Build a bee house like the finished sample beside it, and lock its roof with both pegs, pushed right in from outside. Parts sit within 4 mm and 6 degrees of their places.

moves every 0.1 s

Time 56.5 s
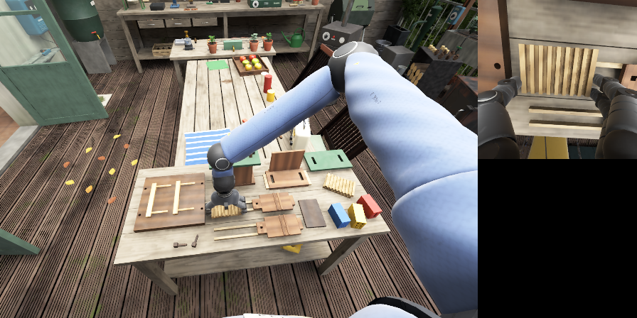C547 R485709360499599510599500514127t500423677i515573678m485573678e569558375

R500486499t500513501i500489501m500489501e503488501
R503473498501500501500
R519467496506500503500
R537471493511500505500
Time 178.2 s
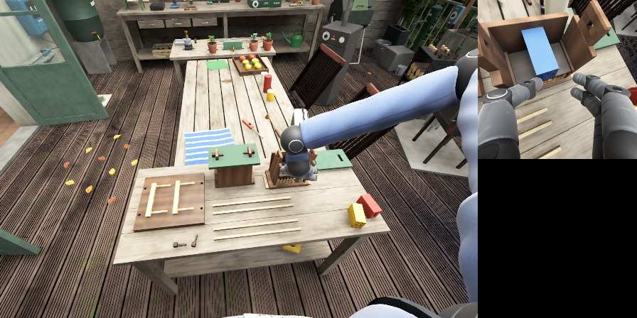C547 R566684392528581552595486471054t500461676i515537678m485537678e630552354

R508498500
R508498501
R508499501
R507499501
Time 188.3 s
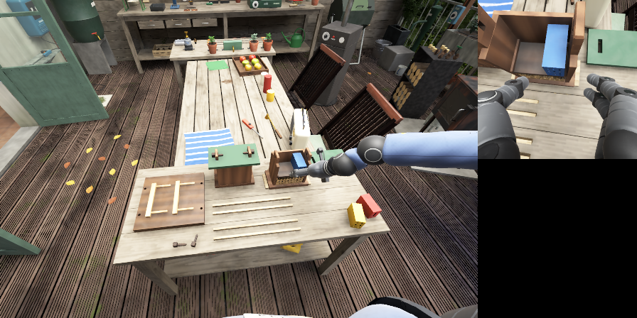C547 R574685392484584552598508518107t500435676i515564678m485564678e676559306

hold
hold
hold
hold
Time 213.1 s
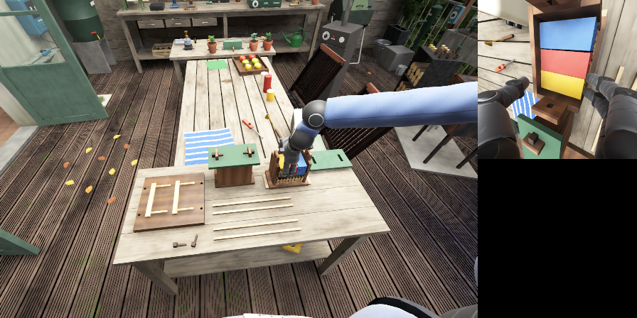C547 R549678408495589544510545411105t500436677i515563678m485563678e649558340

hold
hold
R501490489t500493500i500507500m500507500
R505481479500500499500t500485500i500515500m500515500
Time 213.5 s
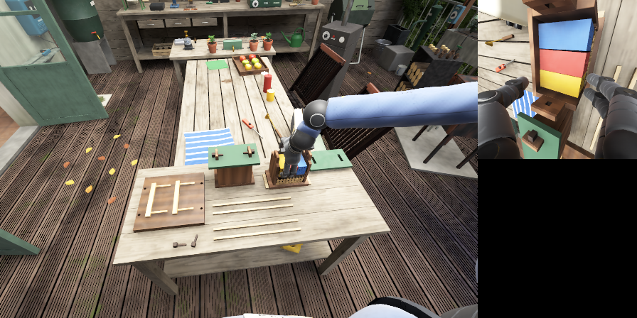C547 R549676405495589545510545411111t500432677i515566678m485566678e650557339

R520474476499501497500t500482501i500521500m500517500e519485482
R537473480498501496500t500488500m500515499e525482475
R551475492496501495500t500491500e529484469
R559483503493501495500t500494499e527489470
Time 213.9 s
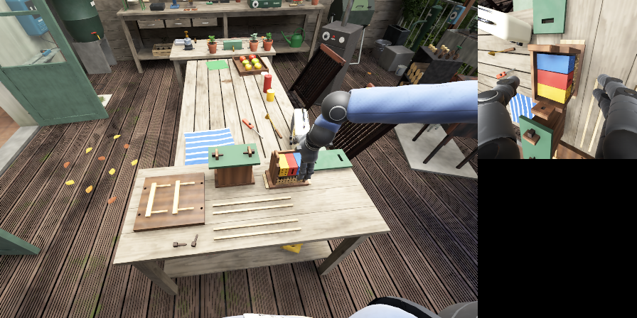C547 R566666399501591542512541410146t500416677i515585678m485583678e659551330

R559486521491501497500t500496499m500502500
R555493533489500498500t500499500
R552495540488500499500t500501500
R550496542488500500500e496496505
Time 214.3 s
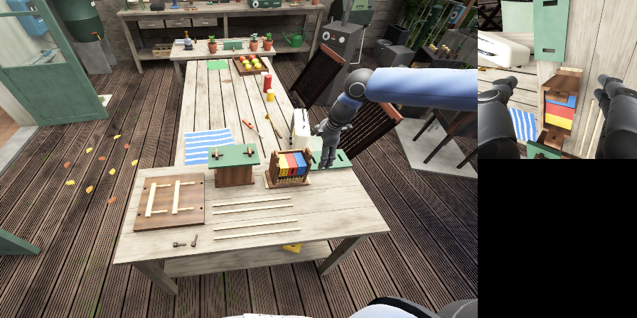C547 R589664413502596526512526404149t500414677i515585678m485585678e664548323

R550497542488500501500e490495512
R550498543489500501500e485495518
R550504542489500501500
R546512538490500500500
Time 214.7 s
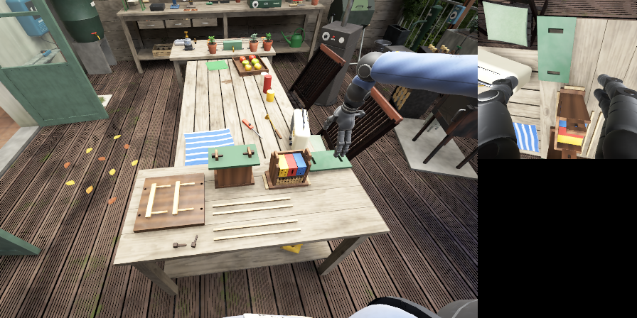C547 R610666431499600509512509401148t500414677i515585678m485585678e659547329

R532533527493500500500
R517550515496500499500
R507559504
R501554500e486527513
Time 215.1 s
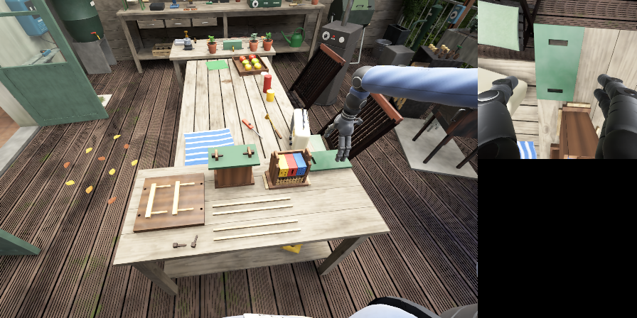C547 R617687436499600502512502401148t500414677i515585678m485585678e649555338

R499543497
R498529498
R498513498
hold
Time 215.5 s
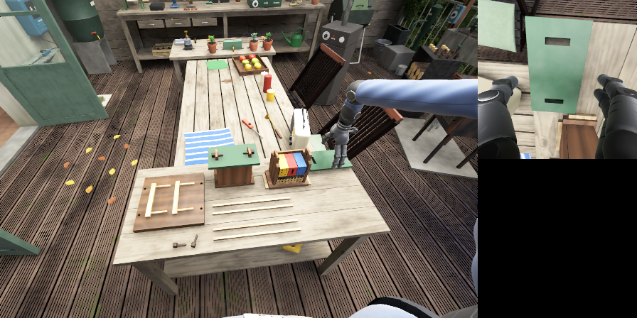C547 R617697436500600503512503401148t500414677i515585678m485585678e647561340

R499499498
hold
hold
hold
R500506501
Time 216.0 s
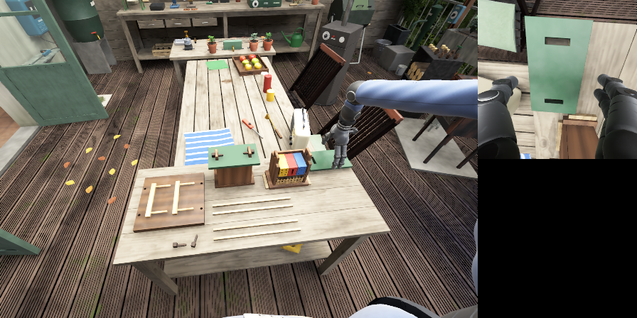C547 R617697436500600503512503401148t500414677i515585678m485585678e647561340

R501515503
R500521503
R500521502
R499519500
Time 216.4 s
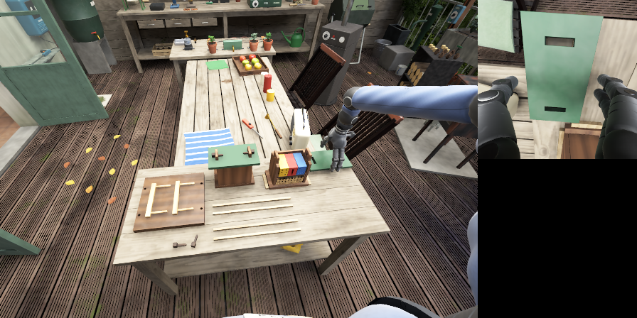C547 R618706438500600503512503401148t500414677i515585678m485585678e644566343

R499514498
R499507498
R500501499
hold
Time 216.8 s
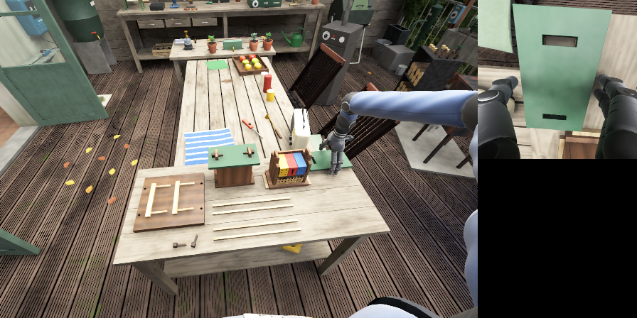C547 R618710438500600503512503401148t500414677i515585678m485585678e643568343

hold
R500499500498501500500
R500500500496501500500
R498500500
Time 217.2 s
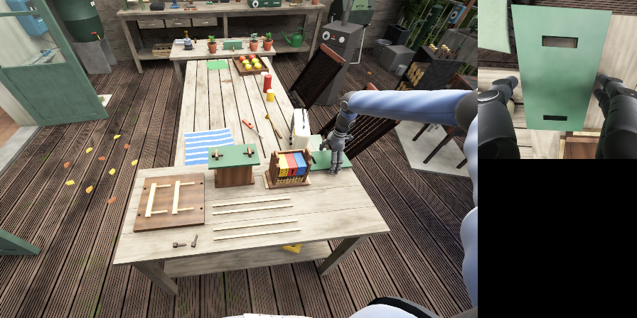C547 R618711438499600500512500401148t500414677i515585678m485585678e641569345

hold
hold
hold
R500498499
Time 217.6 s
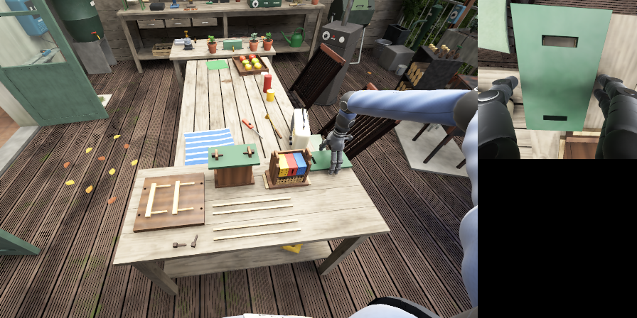C547 R618711438500600500512500401148t500414677i515585678m485585678e640569345

Rt500504500i500496500m500495500
Rt500505500
Ri500496500m500495500
Rt500503500i500496500m500495500
Rt500502500i500496500m500495500
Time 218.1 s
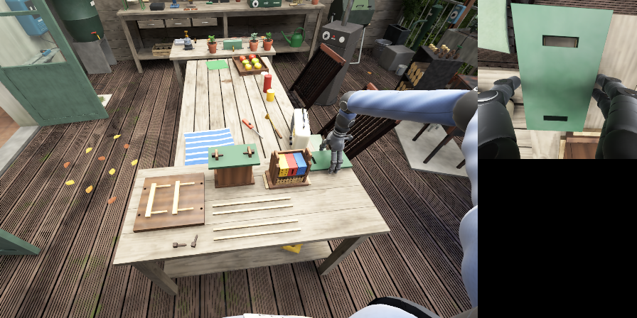C547 R618711438500600500512500401137t500419677i515580678m485578678e640569345

Rt500502500i500496500m500495500
Rt500503500i500496500m500495500
Rt500503500i500496500m500499500
Rt500503500i500496500m500501500
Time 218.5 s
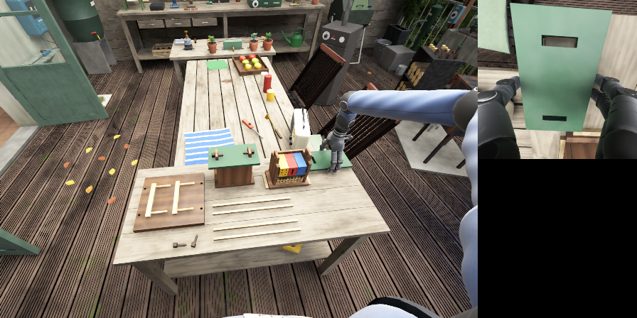C547 R618711438500600500512500401129t500423677i515574679m485574678e640569345

Rt500498500i500496500
Rt500499500i500501500m500499500
Rt500509502i500495501m500492501
Rt500519502i500488502m500485502
Rt500526502i500481502m500480502
R499496498
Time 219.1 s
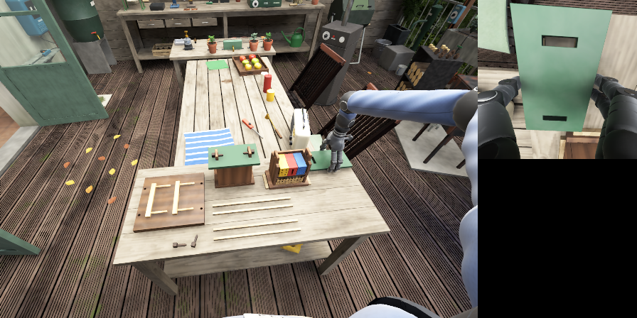C547 R618711438500600500512500401125t500425677i515572679m485572678e640569345

R499486498i500481501m500480501
R499473498
R498460495
R497452490e512475492
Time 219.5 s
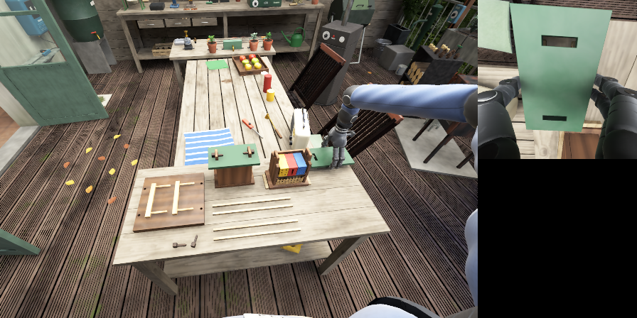C547 R618702437500600500512500401124t500425677i515572679m485572678e643564343

R496446483502500499500
R495442478504500498500
R495440475506500498500
R494440475506500498500
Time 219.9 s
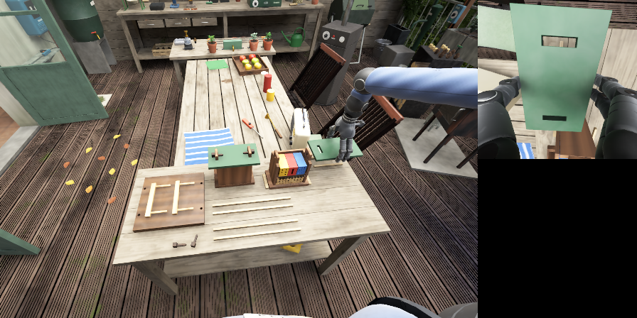C547 R616679430502600506512506401124t500425677i515572679m485572678e656551332

R493440475506500498500
R492441474506500498500e521479473
R487445469507500498500e521482471
R481451463508500498500e522488468
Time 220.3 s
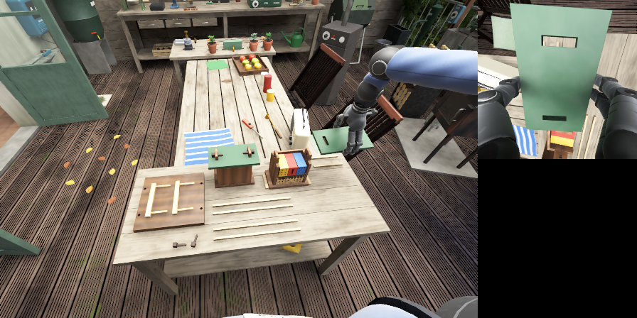C547 R613656419505598517512516402124t500425677i515572679m485572678e667543318

R475464456508500498500e520495470
R469475451508499498500e517500474
R464488449508499499500e512501480
R461497449507500499500
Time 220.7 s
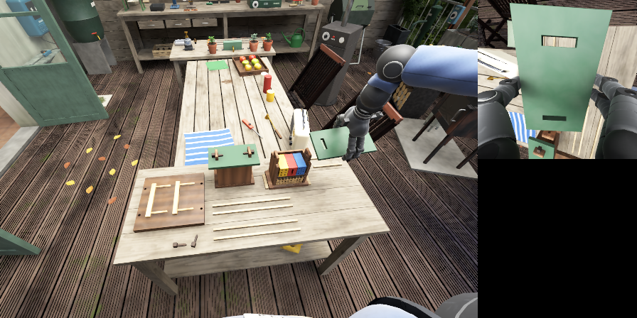C547 R602645401508595530513529405124t500425677i515572679m485572678e674542307

R458505452502500500500
R456511456495500502500
R454519462487500504500e483495527
R454524469480500505500e473487538
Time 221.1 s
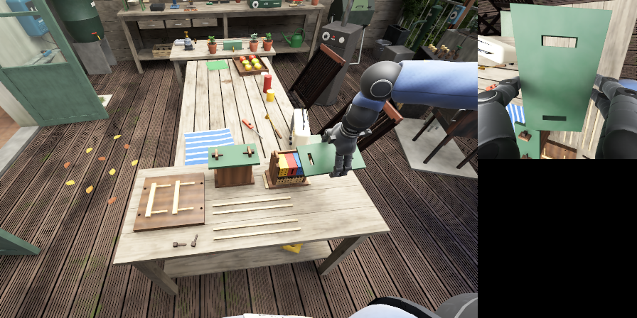C547 R584650383506596526512525404124t500425677i515572679m485572678e671541313

R458524478479499505500e469491540
R464523487481499504500e473500535
R476517499487500503500e479504526
R485510508493500502500
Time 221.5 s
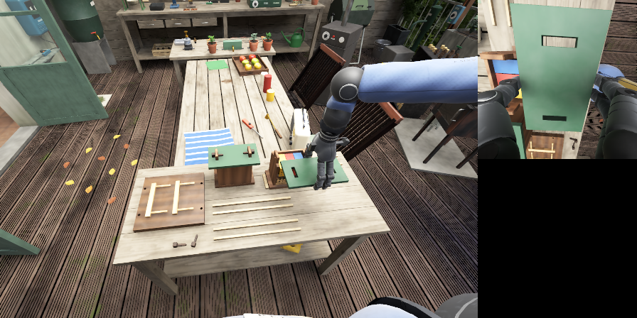C547 R571659376501600501512501401124t500425677i515572678m485572678e659538328

R493503508
hold
hold
hold
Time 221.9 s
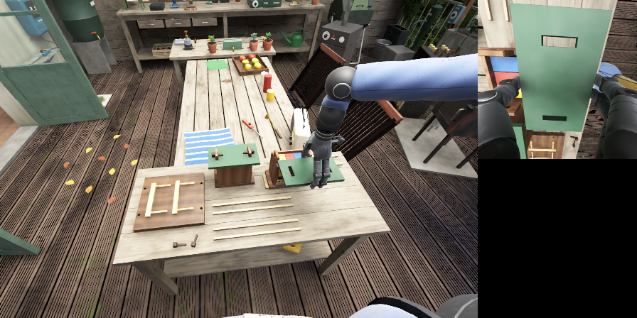C547 R569661378500600499512499401124t500425677i515572678m485572678e657539330

hold
hold
hold
hold
R495498512
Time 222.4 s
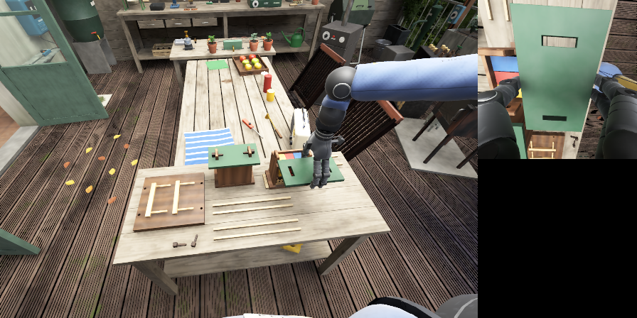C547 R569661379500600499512499401124t500425677i515572678m485572678e657539330

R491499525
R487500535
R486500538501501500500e480501520
R486499540e479500520
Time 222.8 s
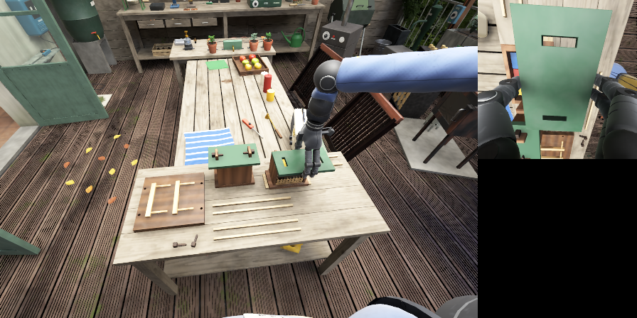C547 R564662394500600499511499401124t500425677i515572678m485572678e650539338

R487499539502500501500e478499519
R487500536
R488500531
R493503519
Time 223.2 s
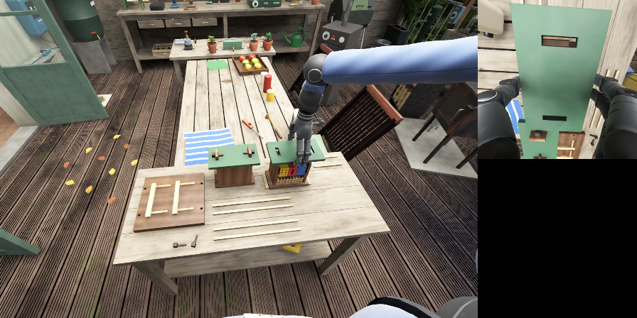C547 R559663408499600500512500401124t500425677i515572678m485572678e641539345

R497507507
R499509500
R499509498
R499513499
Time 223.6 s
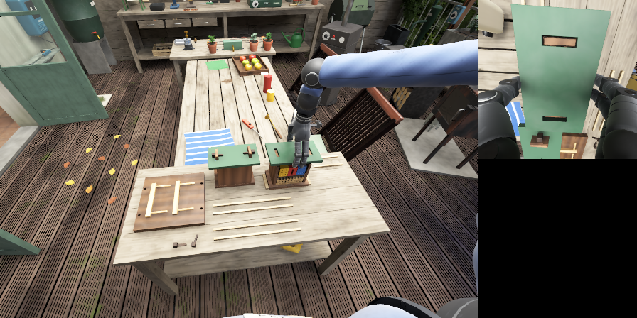C547 R559667409499600500512501401124t500425677i515572678m485572678e639541347

R499517499
R499517499
R499514499
R499508499
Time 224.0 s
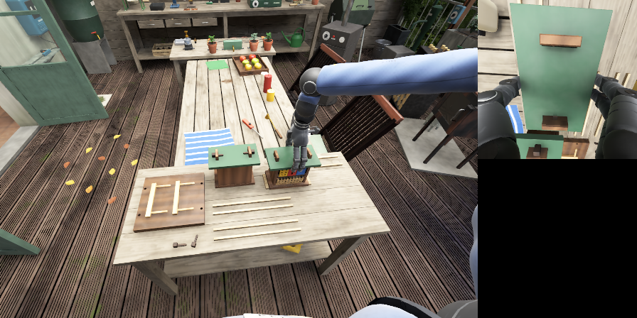C547 R559674409499600500512500401124t500426677i515572678m485572678e638546348

hold
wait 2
R499501499t500511501i500490501m500490501
Rt500499500i500499500m500499500
Rt500498500i500501500m500501500
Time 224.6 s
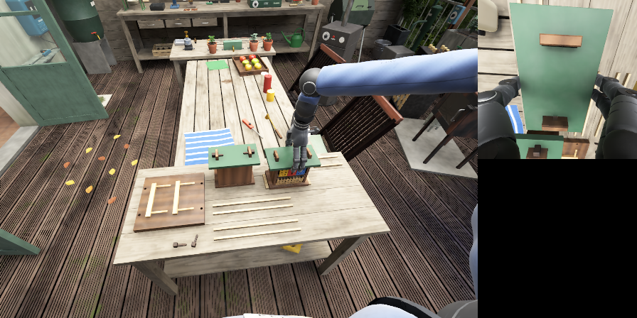C547 R559675409499600500512501401126t500425677i515573678m485573677e638546348

Rt500498500i500503500m500503500
Rt500497500i500504500m500504500
Rt500493500i500508500m500508500
Rt500493500i500508500m500509500
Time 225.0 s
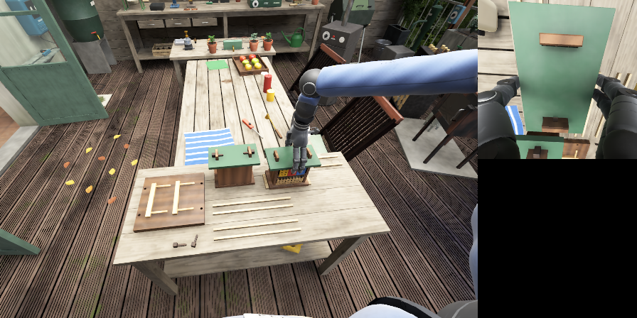C547 R559675409499600501512501401135t500420677i515578678m485578677e638546348

Rt500495500m500506501
hold
hold
hold
hold
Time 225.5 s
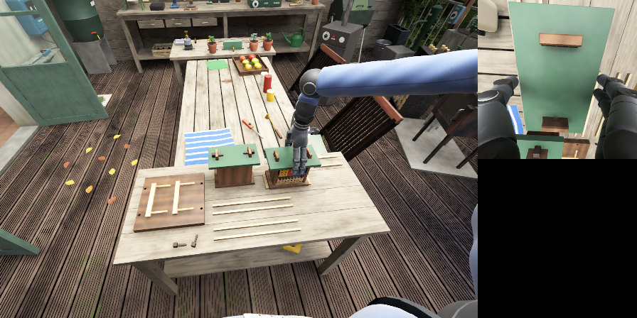C547 R559675409499600501512501401147t500415677i515584678m485584678e638546348

R499491499e499494500
R499479499
R499470499
R499470498
